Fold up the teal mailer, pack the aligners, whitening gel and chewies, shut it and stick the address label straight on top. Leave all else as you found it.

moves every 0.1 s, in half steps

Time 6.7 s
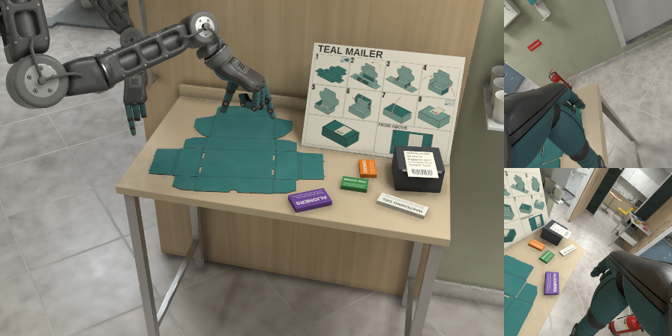C536 R494680549500600501596500473072t515488623i515606624m506544574r490540566e396635501 L412731624500600503493497600072t515512623i515394624m506456574r490460566e366619687

R491510497499494504500e494502501
R486518498497490509500e490504502
R478524500496484511500e488504502
R473530496494480513500e486502500
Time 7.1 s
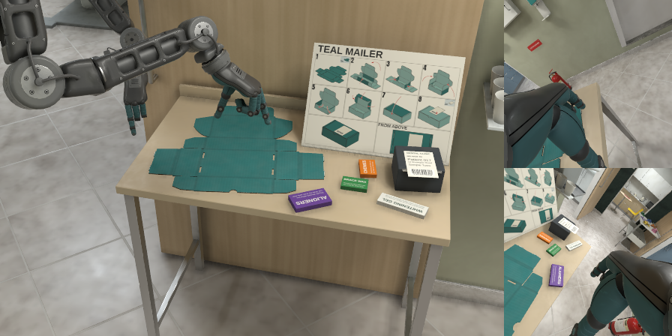C536 R490684549494600498598506482072t515488623i515606624m506544574r490540566e394635501 L412731624500600503493497600072t515512623i515394624m506456574r490460566e366619687

R466536494495476517500e482502501
R459542495493470519500e480502501
R453546496494466521500e476502502
R448548495495462521500e474502502
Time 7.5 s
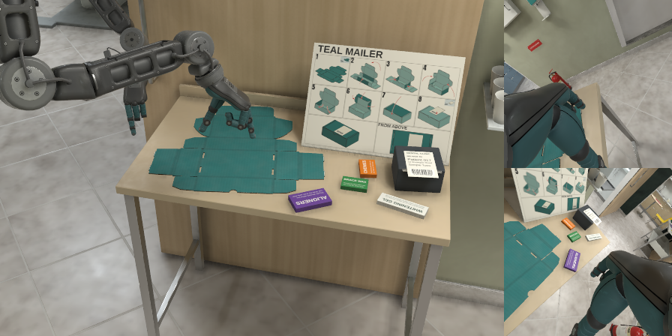C536 R481693547481598490598520504072t515488623i515606624m506544574r490540566e390636501 L412731624500600503493497600072t515512623i515394624m506456574r490460566e366619687

R442550496498458523500e470502501
R436550495498456523500e468502501
R434550493499454520500e466502502 L500500500
R432552493503450520500e464500502
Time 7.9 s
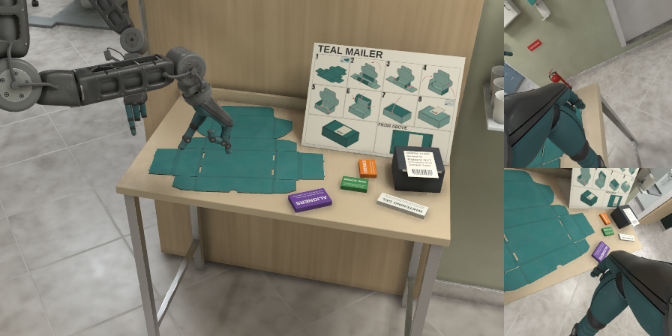C536 R467704545471594482588534534072t515488623i515606624m506544574r490540566e383636502 L412731624500600503493497600072t515512623i515394624m506456574r490460566e366619687

R430550496507448517500e464498502
R430548496509448515500e464498502
R428546494510448512500e462498502
R428544494512448510500e462496502
